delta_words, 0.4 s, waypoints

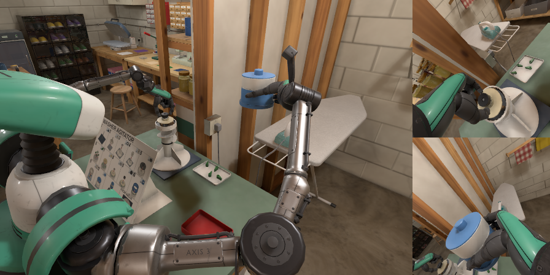R 173 254 725, -60 37 71, 76 2 64, 91, tips 15 -10 124, 20 96 126, 3 96 126, -13 94 122, -28 94 107. L -193 470 1038, -1 100 0, -88 -1 -47, 24, tips 14 -20 124, 15 -74 125, 6 -44 73, -10 -40 63, -22 -40 56. Base. Camera 738, 0 50 87, 100 0 0

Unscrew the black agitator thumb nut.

R right 0 tipaway 0 close 15t501534504i500481502m500487500r500495500l500501500 L right 1 away 1 tipnear 1 cw 47 close 5t501496500i500504500m500500501r500500503l501501504 B500500500
